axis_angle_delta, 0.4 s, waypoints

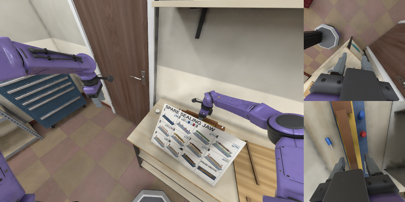R 609 -335 88, 0 0 -100, -87 49 0, 62. L 522 306 319, 0 0 -100, 99 14 0, 46. Base. Camera 132 3 708, 72 4 -69, 5 -100 0

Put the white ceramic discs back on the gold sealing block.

right position: 0.1 0.0 6.5; rotation: -0.36 0.80 -0.48 0.1
left position: 6.7 3.9 -15.7; rotation: 0.08 -1.00 -0.05 0.1
base: 0.0 0.0 0.0
